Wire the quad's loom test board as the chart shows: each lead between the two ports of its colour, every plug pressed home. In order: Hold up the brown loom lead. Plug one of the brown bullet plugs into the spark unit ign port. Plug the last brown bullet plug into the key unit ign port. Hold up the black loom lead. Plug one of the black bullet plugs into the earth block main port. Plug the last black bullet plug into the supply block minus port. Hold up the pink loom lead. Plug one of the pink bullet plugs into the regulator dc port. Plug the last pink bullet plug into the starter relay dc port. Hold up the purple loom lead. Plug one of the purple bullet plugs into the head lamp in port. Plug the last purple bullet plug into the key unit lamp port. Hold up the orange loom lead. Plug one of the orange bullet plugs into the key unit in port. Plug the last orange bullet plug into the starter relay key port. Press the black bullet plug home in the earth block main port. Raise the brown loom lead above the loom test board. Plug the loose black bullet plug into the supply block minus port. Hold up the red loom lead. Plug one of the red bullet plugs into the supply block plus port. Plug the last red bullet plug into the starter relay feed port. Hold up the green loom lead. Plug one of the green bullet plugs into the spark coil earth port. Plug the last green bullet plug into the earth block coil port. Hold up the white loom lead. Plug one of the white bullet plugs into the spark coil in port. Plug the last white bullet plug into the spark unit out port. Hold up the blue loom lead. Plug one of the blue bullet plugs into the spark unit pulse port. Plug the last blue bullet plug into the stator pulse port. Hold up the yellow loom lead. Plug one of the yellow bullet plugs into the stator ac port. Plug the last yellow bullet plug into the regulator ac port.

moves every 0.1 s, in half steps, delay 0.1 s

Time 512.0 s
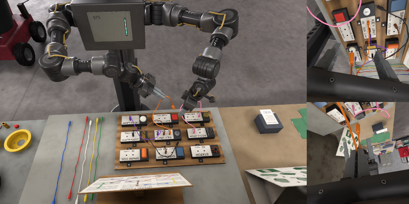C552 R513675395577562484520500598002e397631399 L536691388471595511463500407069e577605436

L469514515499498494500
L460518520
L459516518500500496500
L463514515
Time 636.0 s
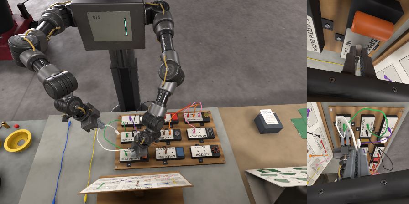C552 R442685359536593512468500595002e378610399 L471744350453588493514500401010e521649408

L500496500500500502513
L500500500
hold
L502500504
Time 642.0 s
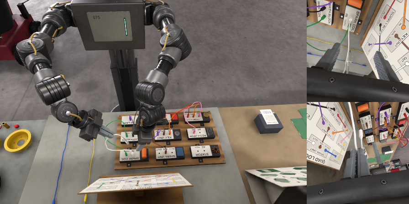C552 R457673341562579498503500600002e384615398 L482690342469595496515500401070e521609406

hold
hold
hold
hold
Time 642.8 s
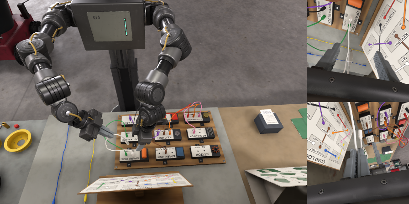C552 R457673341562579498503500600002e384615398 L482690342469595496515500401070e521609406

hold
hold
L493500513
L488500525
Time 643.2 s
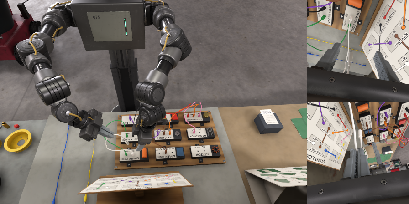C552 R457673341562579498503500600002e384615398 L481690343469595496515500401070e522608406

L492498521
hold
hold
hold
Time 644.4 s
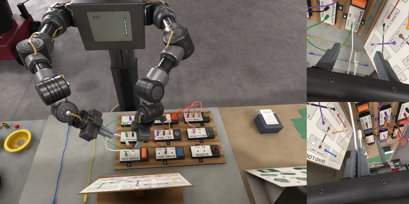C552 R457673341562579498503500600003e384615398 L480690346469595496515500401070e525608407

hold
hold
hold
hold
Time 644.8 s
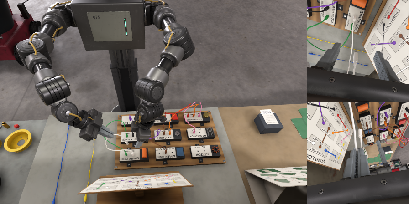C552 R457673341562579498503500600003e384615398 L480690346469595496515500401070e525608407

hold
hold
hold
hold
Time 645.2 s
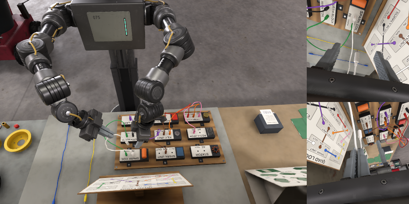C552 R457673341562579498503500600003e384615398 L480690346469595496515500401070e525608407

L498502500500500500474
L484508498
L469514495498500500500
L459518494
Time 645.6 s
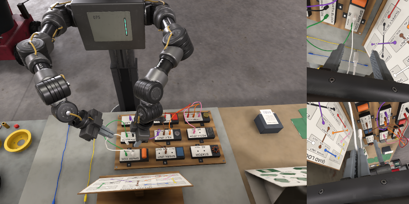C552 R457673341562579498503500600003e384615398 L477691345469595495515500401044e522609406

L461518492
L463514494
L469510495
L482506500500500502500
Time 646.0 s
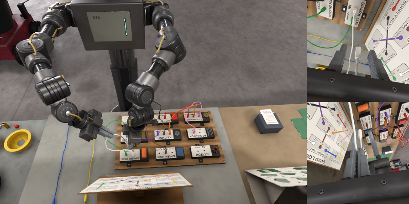C552 R457673341562579498503500600003e384615398 L470695344469595495515500401044e515612405

hold
hold
L500498500500500500460
L500498500500500500460
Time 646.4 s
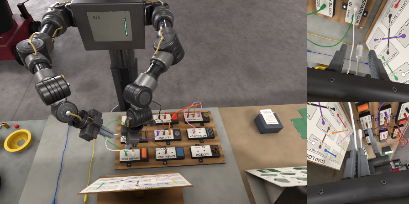C552 R457673341562579498503500600003e384615398 L469695344468595495515500401044e515613405

L500500500500500500460
hold
L500500500500500500472
hold
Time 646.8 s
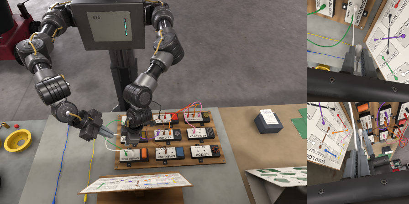C552 R457673341562579498503500600003e384615398 L469695343468595495515500401010e515613405

hold
hold
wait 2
R500500500500500500527
hold
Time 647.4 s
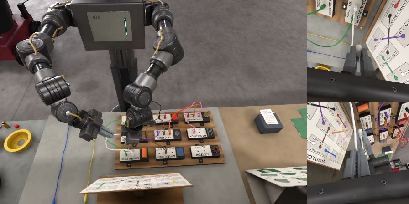C552 R457673341562579498503500600005e384615398 L469695343468595495515500401010e515613405

hold
hold
hold
hold
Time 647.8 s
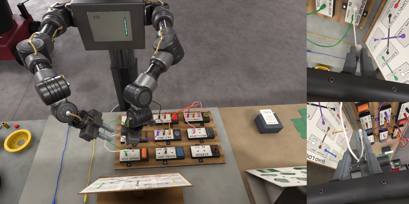C552 R457673341562579498503500600030e384615398 L469695343468595495515500401010e515613405

hold
hold
R490492501 L510500501
R472480501 L530498499498500502500
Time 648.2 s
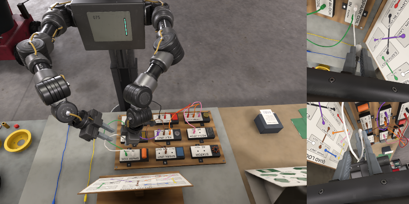C552 R457673341562579498503500600030e383615398 L470695343469595495515500401010e515613405

R444478505496496502514 L562498496499500506500
R417490514491486507500e416476504 L592498493499500510500
R398520526481472514500e402486507 L618500493499500512500
R397562540474458521500e411500511 L628498492499500512500
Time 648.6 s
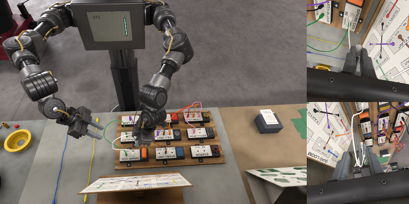C552 R441671343558582498493508599044e368611399 L487695342463593494515500401010e529613407

R400594548470448525500 L628514494499500512500
R400602548470444525500 L618540495497500512500
R400602548472444525500 L591578501499500510500
R402602548474444525500 L547610508
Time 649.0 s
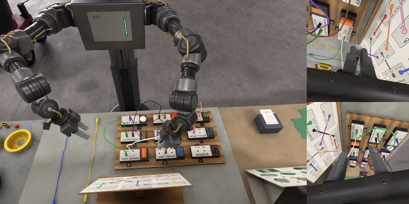C552 R421691353543590499454523586044e352614402 L510702341455589494514500401010e541621410

R400602548476442524500 L509626513
R396600548480440524500 L490624517498500500500
R398600548482440526500 L483608528
R402598548484440526500 L480586538e521546514
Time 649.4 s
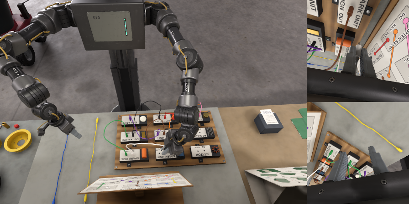C552 R400712363527596499420523555044e343619405 L510727345454589494514500401010e540637410

R402598550486438525500 L480566542e528528515
R402596550490438525500 L483548536
R404594547492440523500e475546510 L488528523
R410590543494444521500e469556517 L493512511
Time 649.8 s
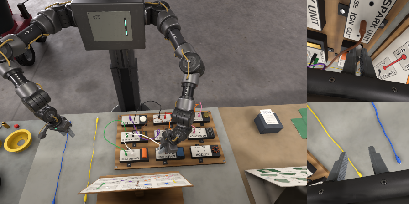C552 R380732373510599500401510513044e337626407 L507738352454589493514500401010e544642413

R423576536498452518500e475554516 L496502502
R446552525499466514500e485544511
R471528515499480508500e489526509
R489512507
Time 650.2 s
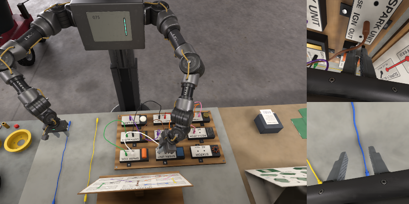C552 R368745378501600500401501487044e333635409 L506738353454589493514500401010e545643413

hold
hold
hold
hold
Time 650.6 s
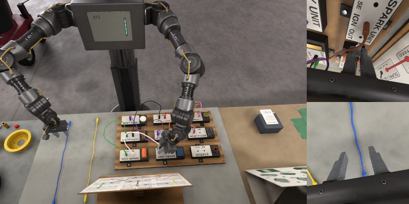C552 R368745378500600500401500486044e333635410 L507738353454589493514500401010e545642413

R502520498500500500480
R504540496
R504554496e522548496
R501552494e514552503 L500502500
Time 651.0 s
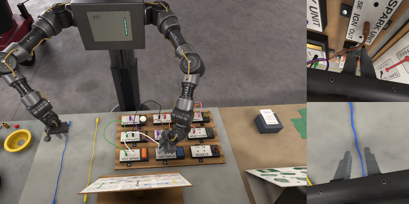C552 R368752377500600500401500486024e336640409 L507738353454589493514500401010e545642413

R500542498500500500500e509542505 L502512500
R500528500500500500476 L502524500
R500512500 L502528500
L500528500
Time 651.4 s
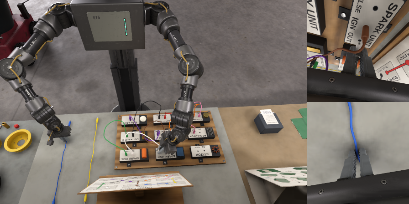C552 R368758377500600500401500486003e337646410 L507742352454589493514500401010e542646413

L500524500
L500528500500498500500
R500502498 L500526500
hold
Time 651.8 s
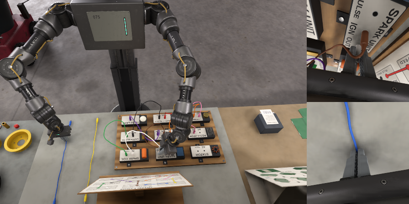C552 R368758378500600500401500486003e337647410 L507745352454588493515500401010e541648413

hold
L498514500
L498506500
L498496500
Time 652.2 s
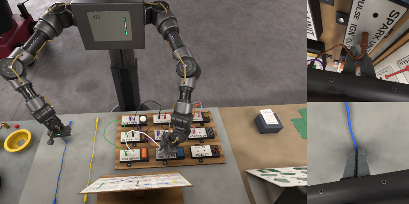C552 R368758378500600500401500486003e337647410 L507745352454588493515500401010e541648413

L498494500
hold
hold
hold
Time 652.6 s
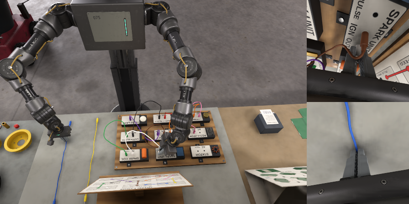C552 R368758377500600500401500486003e337646410 L507745352455589493515500401010e542647413

hold
R500480500 L498498500500500502514
R500454500 L498500500
R500420500500496500500
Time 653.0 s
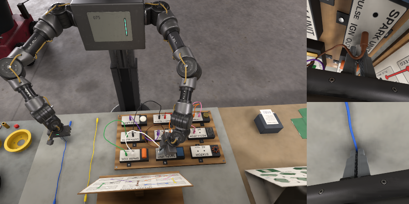C552 R368754377500600500401500486003e336644410 L507744352454588493515500401024e541648413

R498396500500492500500 L504500502
R500376500500486500500 L512482503
R500368500502482500500 L522460504
R500366502502478500500 L529432505
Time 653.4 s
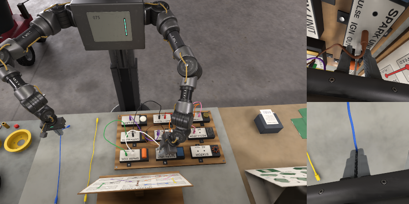C552 R368730377500600499403500478003e329628411 L509741352454588493515500401024e545645414

R498368502502478500500e485408511 L529412505
R498366502502478500500 L524388504
R498366502502478502500 L518372504e543404512
R500372502500480500500 L513360507
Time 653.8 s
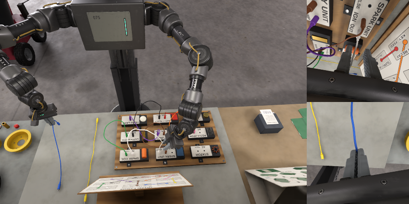C552 R368703377500600500407500462003e326609414 L514719353454588492515500401024e555629416

R498382502500480500500e502410522 L501362512502498500500
R498408502502486500500e508424517 L471382529502490498500
R500430500500492500500e507446513 L436408548502482496500
R500450500500496500500e505466510 L408446565504476496500
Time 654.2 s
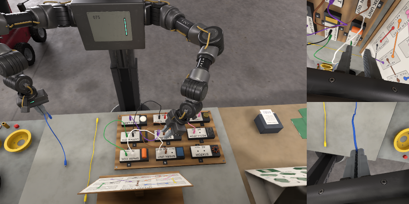C552 R368683378500600500412500453003e326595418 L509695359456589490522500403024e563613422

R500454500e509462511 L390478571504474496500
R502450502e513454513 L381496574504472498500
R509448507e511456513 L381500574502472498500
R532460523 L383500576502472498500
